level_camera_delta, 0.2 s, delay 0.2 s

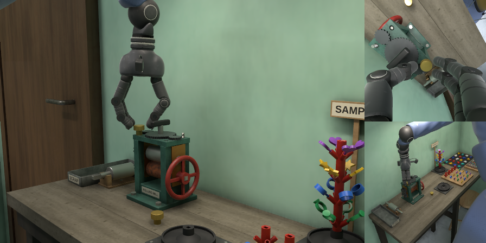R -108 151 990, -6 100 1, -100 -6 5, 30, tips 0 -27 176, 15 26 178, -15 26 178. Camera 1172, 0 15 99, 100 1 0

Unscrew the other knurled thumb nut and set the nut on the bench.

R500506500501500500475t500517496i500486497m500485497
